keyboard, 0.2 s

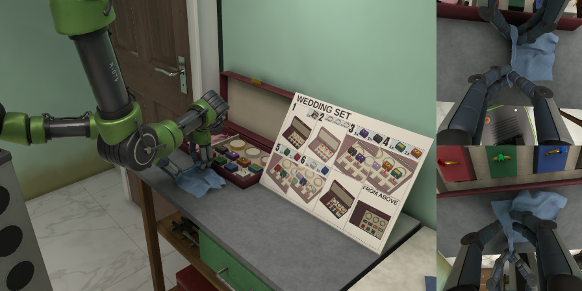R -84 675 1120, -3 100 -3, 62 0 -78, 4, tips 0 -11 145, 12 10 146, -12 10 147. L -154 670 1072, 46 81 37, 62 0 -79, 0, tips 0 6 146, 12 -5 148, -12 -3 148. Camera 1514, -2 47 88, 100 4 0

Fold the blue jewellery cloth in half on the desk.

R> d3 r1 w3 x1
